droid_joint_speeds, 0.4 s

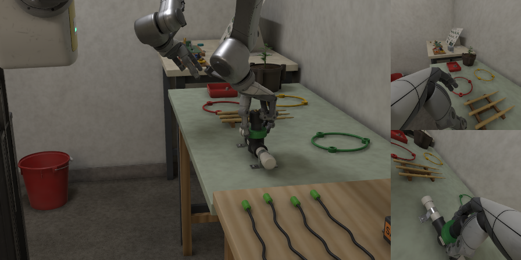R joints 95 37 -116 103 -142 39 -83, 590 -61 77, 1 -1 -100, 92 40 0, 51, tips 12 13 134, 26 81 136, 7 81 137, -11 44 71. L joints 95 49 -118 134 -136 97 26, 498 260 178, 60 -11 -79, -19 -98 0, 74, tips 11 -6 134, 26 -96 135, 7 -96 135, -11 -43 71. Torso joints 766. Camera 149 -1342 500, 20 93 -30, 98 -21 -2

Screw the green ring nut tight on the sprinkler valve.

[-0.18, -0.32, 0.37, -0.24, 0.59, 1.37, 1.11, 0.68, 0.018, 0.118, -0.053, -0.006, -0.065, -0.018, -0.003, -0.062, -0.024, 0.000, 0.001, -0.010, 0.00, 0.00, 0.00, 0.00, 0.00, 0.00, -0.01, 0.28, 0.000, 0.000, 0.000, 0.000, 0.000, 0.000, 0.000, 0.000, 0.000, 0.000, 0.000, 0.000, -0.002]
